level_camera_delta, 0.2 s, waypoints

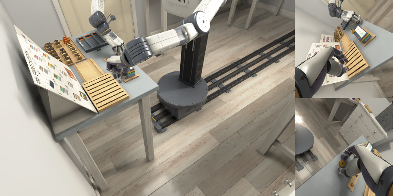R -206 652 996, 0 100 0, 83 0 -56, 35, tips 15 22 125, 24 72 125, 6 72 125, -10 40 66, -21 39 60. L -154 529 629, -31 95 -8, 53 11 -84, 13, tips 15 -33 125, 24 -60 125, 7 -61 126, -10 -40 66, -21 -39 60. Base. Camera 1467, -5 72 69, 100 6 0

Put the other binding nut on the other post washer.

R500500500500500500484t500513500i500489500m500488500r500500500l500500500 L500500500500500500501t500500500r500500500l500500500 B500500500
